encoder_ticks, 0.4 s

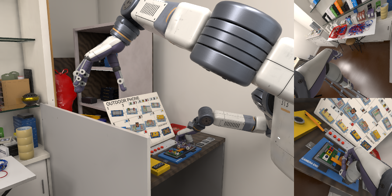R joints -46 40 45 125 32 -69 42, 302 -557 837, 2 -1 -100, 72 -69 2, 0, tips 17 40 102, 21 50 103, 7 44 72, -10 40 64, -21 39 57. L joints 116 -2 -85 60 -102 89 -118, 615 -90 1226, 0 0 -100, -100 0 0, 96, tips 15 12 123, 21 -106 124, 4 -106 125, -13 -107 122, -28 -104 102. Torso joints 674. Base. Camera 498 531 1311, -1 -98 -18, -100 1 -1
1529,2499,2565,3471,2416,1259,2523,0,17,40,102,21,50,103,7,44,72,-10,40,64,-21,39,57,3369,2027,1081,2734,886,3063,703,96,15,12,123,21,-106,124,4,-106,125,-13,-107,122,-28,-104,102,674,0,0,2048

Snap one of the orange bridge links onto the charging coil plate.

1524,2506,2588,3488,2438,1225,2520,0,20,53,97,22,40,99,7,44,67,-10,40,59,-20,40,55,3371,2029,1083,2736,887,3065,703,96,15,12,123,21,-106,124,4,-106,125,-13,-107,122,-28,-104,102,673,0,0,2048
